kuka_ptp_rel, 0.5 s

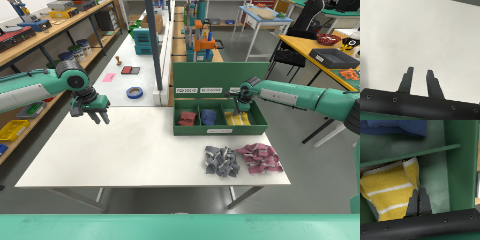R joints 85 44 -105 78 -94 66 -54, 698 -329 43, 12 1 -99, 99 0 12, 3. L joints 95 64 -94 117 91 -89 53, 507 322 197, 0 1 -100, 0 100 1, 28. Torso joints 691. Base. Head 0 49. Camera 134 0 629, 66 0 -75, 0 -100 0

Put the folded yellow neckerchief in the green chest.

R: PTP_REL {A1 -0.35, A2 1.08, A3 -0.17, A4 1.81, A5 -4.32, A6 -4.37, A7 2.36}
R: GRIP(18.1)
